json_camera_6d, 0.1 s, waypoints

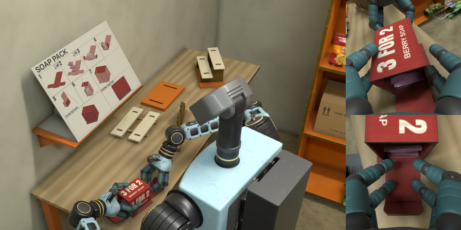R -87 275 1612, -43 89 13, -71 -42 56, 25, tips 19 -21 131, 19 21 131, -19 21 131, -19 -21 131. L -158 303 1530, 65 -10 75, 58 71 -40, 72, tips 19 45 131, 19 -44 131, -19 -45 131, -19 44 131. Base. Camera 2021, -1 -80 -60
{"right": {"position": [-0.087, 0.275, 1.612], "rotation": [-0.555, -0.150, -0.818, -0.713, -0.422, 0.560], "gripper": 0.025, "thumb": [0.019, -0.021, 0.131], "index": [0.019, 0.021, 0.131], "middle": [-0.019, 0.021, 0.131], "ring": [-0.019, -0.021, 0.131]}, "left": {"position": [-0.158, 0.303, 1.530], "rotation": [0.496, -0.695, -0.521, 0.576, 0.712, -0.401], "gripper": 0.072, "thumb": [0.019, 0.045, 0.131], "index": [0.019, -0.044, 0.131], "middle": [-0.019, -0.045, 0.131], "ring": [-0.019, 0.044, 0.131]}, "base": [0.000, 0.000, 0.000]}

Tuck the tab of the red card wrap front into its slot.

{"right": {"position": [-0.087, 0.278, 1.614], "rotation": [-0.552, -0.148, -0.821, -0.715, -0.423, 0.557], "gripper": 0.026, "thumb": [0.019, -0.021, 0.131], "index": [0.019, 0.020, 0.131], "middle": [-0.019, 0.023, 0.132], "ring": [-0.019, -0.025, 0.133]}, "left": {"position": [-0.158, 0.301, 1.530], "rotation": [0.498, -0.692, -0.522, 0.573, 0.715, -0.400], "gripper": 0.083, "thumb": [0.019, 0.049, 0.131], "index": [0.019, -0.050, 0.131], "middle": [-0.019, -0.046, 0.131], "ring": [-0.019, 0.049, 0.131]}, "base": [0.000, 0.000, 0.000]}
